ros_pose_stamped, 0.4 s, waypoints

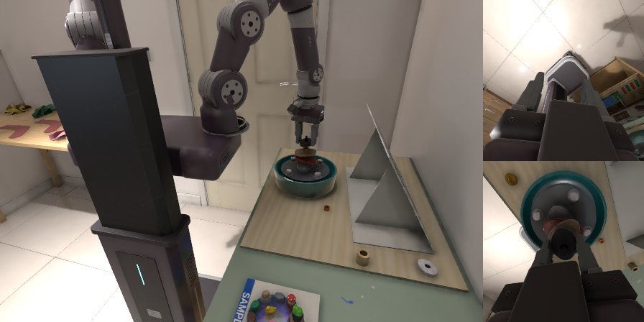R 272 -397 980, -1 0 -100, -30 -95 0, 43. L 295 356 1006, 0 0 -100, 58 -82 0, 66. Base. Camera -603 -441 1367, 84 27 -47, 28 -96 -6
right_pose: {position: {x: 0.2715, y: -0.3967, z: 0.9804}, orientation: {x: -0.988, y: 0.151, z: 0.004, w: 0.001}}
right_gripper: {position: 0.0428}
left_pose: {position: {x: 0.2952, y: 0.3562, z: 1.0059}, orientation: {x: 0.953, y: 0.303, z: -0.001, w: 0.001}}
left_gripper: {position: 0.0657}
base: {forward: 0.0000, left: 0.0000, turn_left: 0.000}

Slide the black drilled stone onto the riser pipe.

right_pose: {position: {x: 0.2722, y: -0.3976, z: 0.9655}, orientation: {x: -0.989, y: 0.151, z: 0.003, w: 0.000}}
right_gripper: {position: 0.0329}
left_pose: {position: {x: 0.2954, y: 0.3559, z: 1.0060}, orientation: {x: 0.953, y: 0.303, z: 0.000, w: 0.000}}
